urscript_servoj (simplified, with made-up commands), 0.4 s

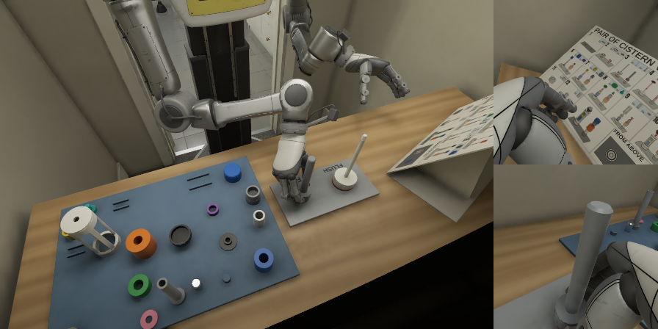R joints 24 1 -58 94 -23 -102 120, 557 38 40, 33 24 -91, 59 -80 0, 35, tips 14 23 134, 26 75 136, 6 74 135, -11 47 60. L joints -32 18 -20 132 -54 -60 141, 399 362 133, 89 -6 -46, -7 -100 0, 104, tips 9 10 133, 25 -112 135, 6 -113 135, -11 -113 131. Torso joints 785. Base. Camera 845 -191 600, -59 18 -79, 33 94 -3
right: servoj([0.4231, 0.0163, -1.0146, 1.6324, -0.4039, -1.7831, 2.0895])
right: rq_move(169)
right: set_thumb([0.014, 0.023, 0.134])
right: set_index([0.026, 0.075, 0.136])
right: set_middle([0.006, 0.074, 0.135])
right: set_ring([-0.011, 0.047, 0.060])
left: servoj([-0.5561, 0.3117, -0.3472, 2.3089, -0.9446, -1.0500, 2.4641])
left: rq_move(0)
left: set_thumb([0.009, 0.010, 0.133])
left: set_index([0.025, -0.112, 0.135])
left: set_middle([0.006, -0.113, 0.135])
left: set_ring([-0.011, -0.113, 0.131])
set_torso([0.785])
set_base([0.000, 0.000, 0.0000])

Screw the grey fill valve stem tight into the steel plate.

right: servoj([0.4245, 0.0132, -1.0157, 1.6288, -0.4029, -1.7810, 2.0903])
right: rq_move(152)
right: set_thumb([0.013, 0.019, 0.134])
right: set_index([0.026, 0.080, 0.136])
right: set_middle([0.006, 0.079, 0.135])
left: set_middle([0.007, -0.113, 0.135])
set_base([0.000, 0.000, -0.0001])
